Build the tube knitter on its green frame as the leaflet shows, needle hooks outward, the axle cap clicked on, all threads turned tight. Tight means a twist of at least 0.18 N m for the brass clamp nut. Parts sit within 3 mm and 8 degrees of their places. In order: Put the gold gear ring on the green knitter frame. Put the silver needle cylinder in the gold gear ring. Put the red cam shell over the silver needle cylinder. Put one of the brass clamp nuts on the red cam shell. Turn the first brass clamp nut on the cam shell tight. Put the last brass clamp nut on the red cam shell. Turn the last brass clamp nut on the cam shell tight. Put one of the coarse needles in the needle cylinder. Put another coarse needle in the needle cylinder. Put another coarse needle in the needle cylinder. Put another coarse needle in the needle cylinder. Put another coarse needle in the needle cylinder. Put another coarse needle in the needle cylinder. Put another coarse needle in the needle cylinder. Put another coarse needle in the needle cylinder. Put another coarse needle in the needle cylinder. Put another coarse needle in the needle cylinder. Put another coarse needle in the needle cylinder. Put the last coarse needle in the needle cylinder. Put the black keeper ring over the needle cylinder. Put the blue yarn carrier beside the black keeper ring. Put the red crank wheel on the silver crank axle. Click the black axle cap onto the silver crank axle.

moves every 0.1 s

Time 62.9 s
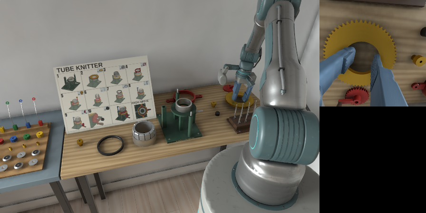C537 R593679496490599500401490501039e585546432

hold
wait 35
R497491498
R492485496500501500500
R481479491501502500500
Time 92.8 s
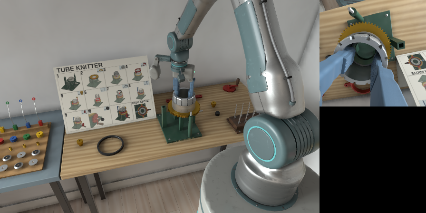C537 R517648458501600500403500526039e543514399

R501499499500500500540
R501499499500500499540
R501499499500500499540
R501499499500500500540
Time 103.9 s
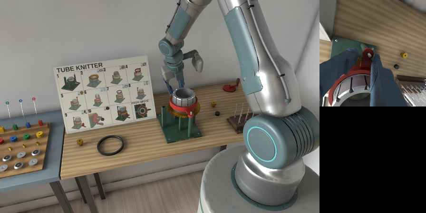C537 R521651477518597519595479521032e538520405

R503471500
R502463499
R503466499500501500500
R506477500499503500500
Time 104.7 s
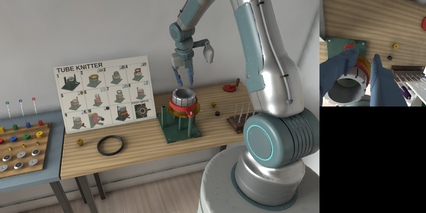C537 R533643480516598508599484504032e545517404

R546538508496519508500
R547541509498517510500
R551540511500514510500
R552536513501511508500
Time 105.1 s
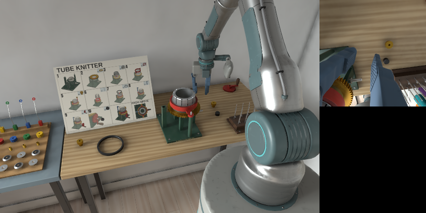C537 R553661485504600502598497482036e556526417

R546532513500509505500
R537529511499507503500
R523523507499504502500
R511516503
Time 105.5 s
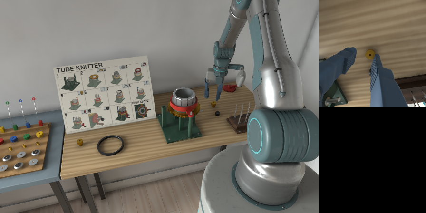C537 R567672490498600500596501473036e567536427

R503507500
R501501499
hold
hold
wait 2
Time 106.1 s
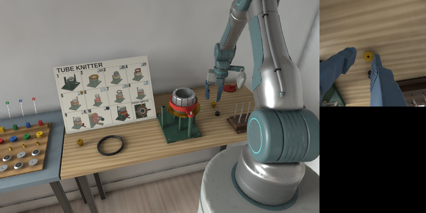C537 R567674490499600500596501474036e567537428

R499499500
hold
R499499499
hold
hold
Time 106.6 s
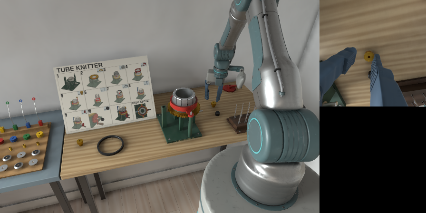C537 R567674490499600500596501474036e567537428

hold
R502502498
R504507497
R503514497
R501518498
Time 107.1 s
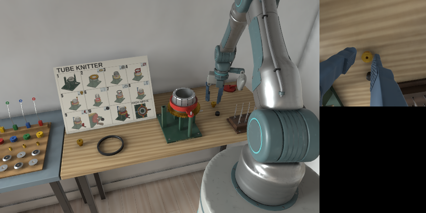C537 R568677490499600500596501474036e567539429

R499515499500501499500
R499510499
R499504499500500500500
hold
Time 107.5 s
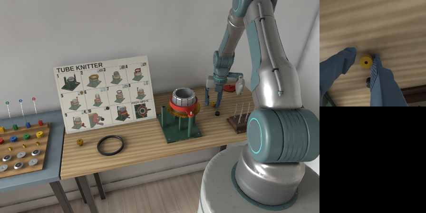C537 R568682490500600500596500473036e567542431

hold
hold
R500498499500500500464
hold
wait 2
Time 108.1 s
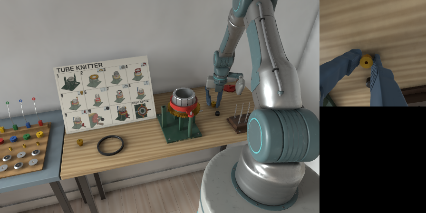C537 R568682490499600500596501473025e567542431

hold
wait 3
R499493499
R497485499
R489474497501499499500
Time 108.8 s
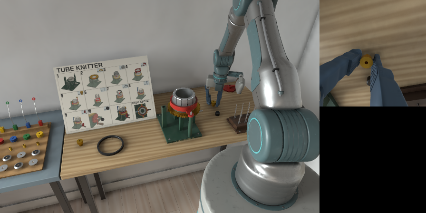C537 R567680490499600500596501473025e567541430

R479465495501498499500
R467457492502495499500
R458454490503493498500
R453454489503490499500
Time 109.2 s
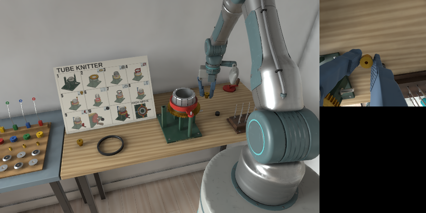C537 R555663486502600504598499479025e559528420

R451456489502487500500
R450459490500486501500
R449463490498487501500
R453469492496489502500
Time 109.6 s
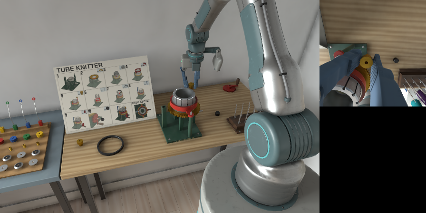C537 R534646481501600505600499498025e550520409

R460475494496492502500
R472486495497495502500
R482494496498496501500
R492498498
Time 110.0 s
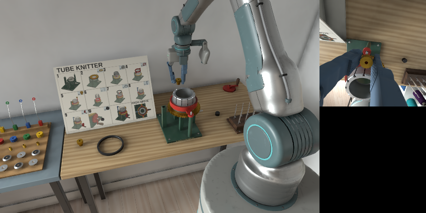C537 R520640479500600501600500507025e546519406

hold
hold
hold
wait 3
R502499499
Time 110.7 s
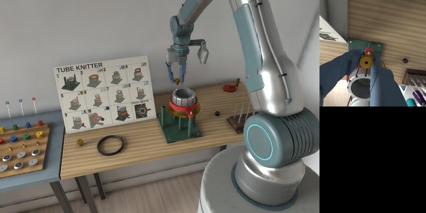C537 R520640479500600500600500508025e545519406

hold
hold
hold
R501504499
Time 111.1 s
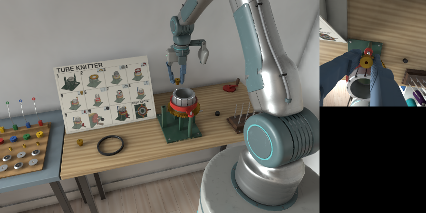C537 R520640479500600500600500508025e545519406

R502510499
R502514500
R502514500500500501500
R501512499
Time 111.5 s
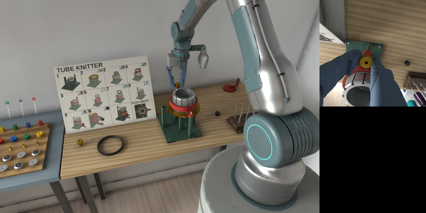C537 R520647479499600500600501508025e545521409

R501509498
R501504499
hold
R501500500
hold
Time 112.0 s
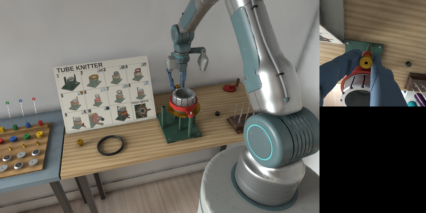C537 R520648479499600500600501508025e544522410

R501500499500502500500
R501500498500512500500
R501500497500525499500
R500500496500539499500
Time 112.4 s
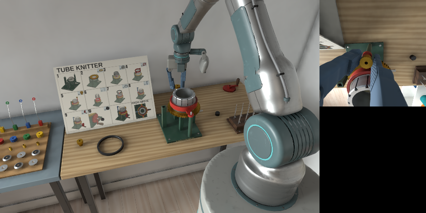C537 R520648478499600500599501483025e544522410

R500500495500548499500
R498500495500553499500
R497500495499554500500
R496500496499555500500
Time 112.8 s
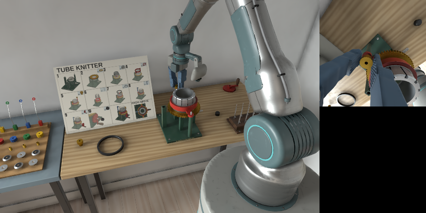C537 R519648476499600500560501420025e544521409

R495500497499555500500
R495500498499554500500
R494499500499554500500
R494499501499554500500
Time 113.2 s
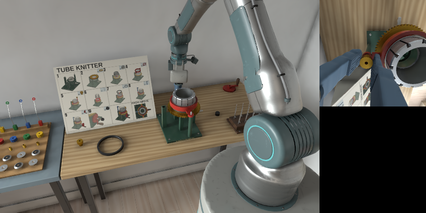C537 R517648475500600500485500401025e543521408

R494499502500554500500
R495499504500554500500
R496499505500555500500
R497499506500555500500
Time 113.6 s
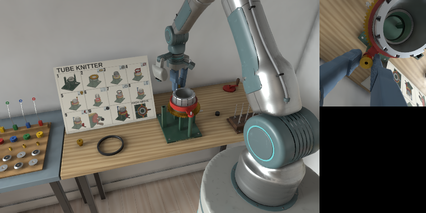C537 R515648476500600499426500433025e541522409

R498499507501553501500
R499499506501544501500
R500499505501533500510
R499499504501519500508
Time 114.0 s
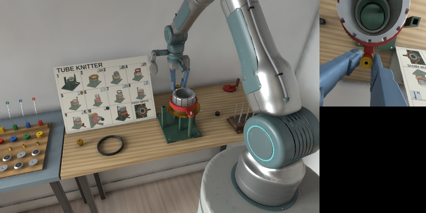C537 R514649478500600500400500495028e541523410

R499499503
R499499499
R500498498
hold
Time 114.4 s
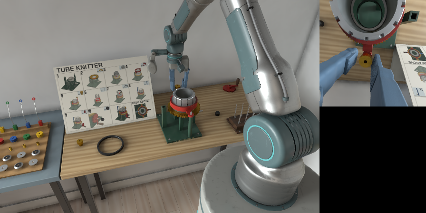C537 R513649479499600500400499497033e541524410

hold
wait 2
R501498496500487500500
R501497494500472500500
R502497493500457500500
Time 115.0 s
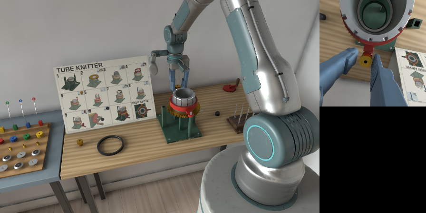C537 R513648478500600500402500478033e541523409

R504498492500446500500
R505499493500441500500
R506498494500441501500
R507498496500441501500
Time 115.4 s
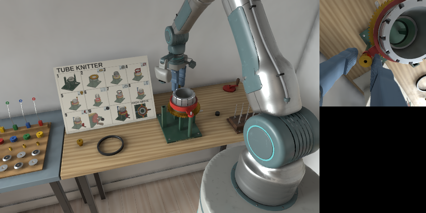C537 R515648475500600500450500414033e542521408

R508498497500440500500
R509499498500440500500
R509499500500441500500
R508499502500441501500
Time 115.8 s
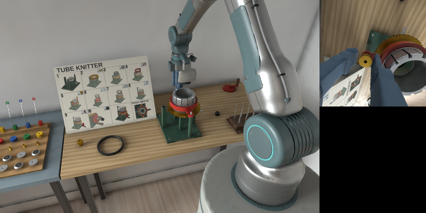C537 R518648475500600500534500406033e543521408

R507499503500440501500
R506499504501440500500
R505498505501442500500
R503498504500452500500
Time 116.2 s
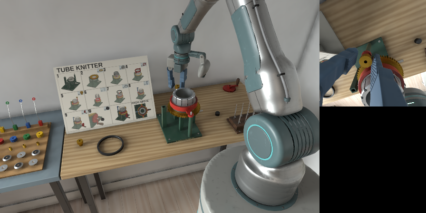C537 R520648477499600500594501465033e544521409

R502499503500464500467
R500499502501480500500
R499498500501495501500
R499498498500512500500
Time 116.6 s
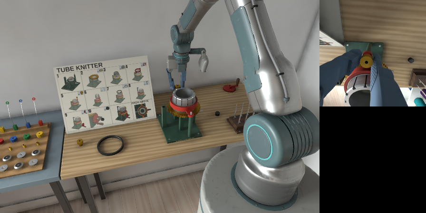C537 R520648478499600500600501498025e544522410

R500498496500528500500
R499498495500543500500
R498498494500554500500
R496498494500558500500
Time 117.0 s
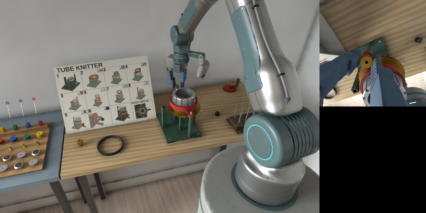C537 R520648477500600501583501444025e544521409

R496498495500559500500
R495498496499559500500
R494498497499560500500
R494498499500560500500
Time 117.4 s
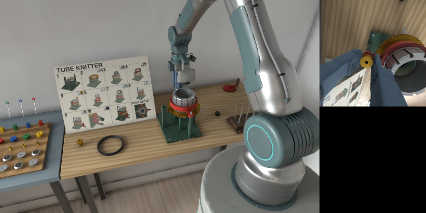C537 R518648475500600500510500401024e543521408

R494498500500559500500
R495498502500559501500
R496498503500559501500
R497498504500560500500
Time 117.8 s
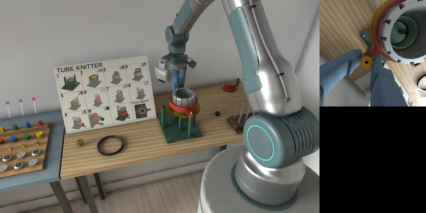C537 R515648476500600500431500428024e542522409

R498498504500558500500
R499498504501548500500
R500498503501536500510
R499498501501520500509
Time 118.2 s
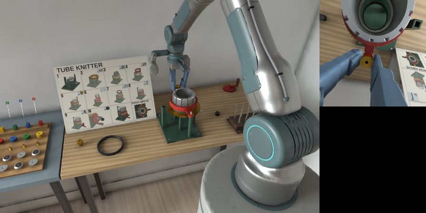C537 R514648478500600500400500490024e541523410

R498497500500507500500
R499498499500501500500
hold
hold
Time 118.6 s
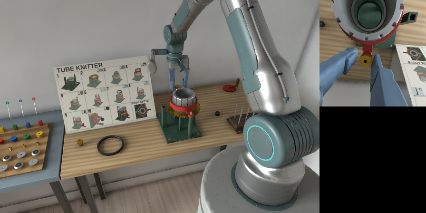C537 R513648478500600500400500497033e541523410

hold
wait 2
R501499497500487500500
R501499495500472500500
R502499493501456500500
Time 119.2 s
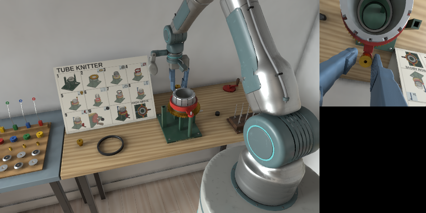C537 R513648478500600500403500478033e541523410

R504499493501446501500
R505498493500442501500
R506498494500441500500
R507499495500440500500
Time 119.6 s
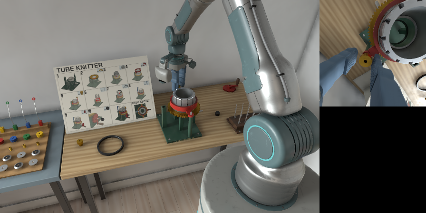C537 R515648475500600500450500414033e542521408

R508499497500440500500
R509498499500441501500
R509498500500441501500
R508499501500440500500
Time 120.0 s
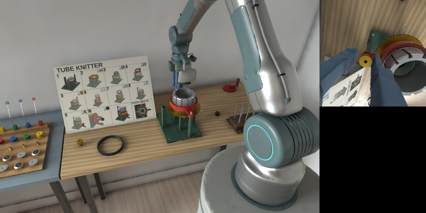C537 R518648475499600500534501406033e544521408

R507499503501440500500
R506499504501441500500
R505499505500443500500
R503499505500451500500
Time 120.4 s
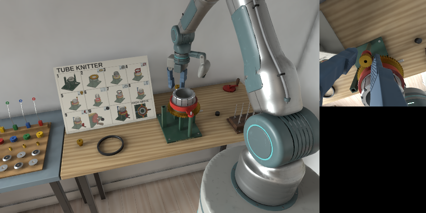C537 R520648477499600500593501465033e544521409

R502498504500463501467
R500498501501480501500
R499498499501495500500
R498498498500512500500
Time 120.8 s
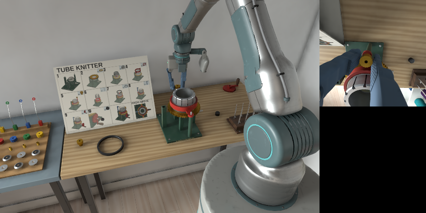C537 R520648478499600500600501498024e544522410

R500498496500527500500
R499498495500543500500
R498498494500554500500
R497498494500559500500
